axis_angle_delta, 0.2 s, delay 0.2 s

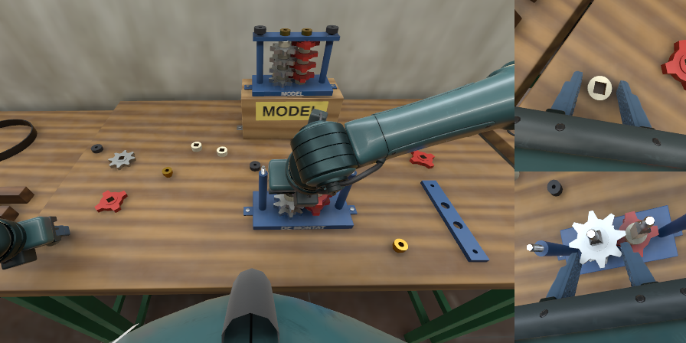R 420 -81 113, 50 -1 -87, 0 -100 1, 53. L 381 430 17, 54 20 -82, 36 -93 0, 47. Base. Camera 110 -2 480, 70 -1 -72, -2 -100 0

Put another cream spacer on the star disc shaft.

right position: 0.0 0.0 -2.6; rotation: 0.71 -0.63 0.32 0.1; gripper: 4.3
left position: 0.0 0.0 -0.1; gripper: 0.7
base: 0.0 0.0 0.0
